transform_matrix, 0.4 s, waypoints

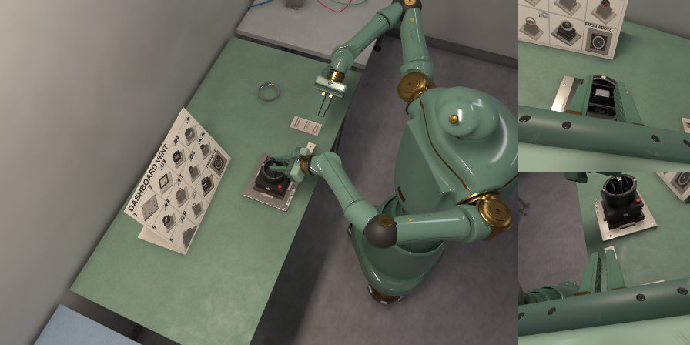R 382 -315 176, 53 62 -57, 76 -65 -1, 9. L 590 -161 152, 71 -51 -48, -58 -81 1, 31. Base. Camera 759 555 1406, -7 -48 -87, -97 22 -4
right matrix: 0.378 0.759 0.530 0.382 0.431 -0.651 0.624 -0.315 0.819 -0.008 -0.574 0.176; gripper: 0.009
left matrix: 0.398 -0.582 0.709 0.590 -0.277 -0.813 -0.511 -0.161 0.875 0.007 -0.485 0.152; gripper: 0.031
base: 0.000 0.000 0.000

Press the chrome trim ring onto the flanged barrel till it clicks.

right matrix: 0.425 0.672 0.607 0.407 0.381 -0.741 0.553 -0.399 0.821 -0.003 -0.571 0.160; gripper: 0.086
left matrix: 0.393 -0.618 0.681 0.562 -0.306 -0.786 -0.536 -0.102 0.867 0.002 -0.498 0.209
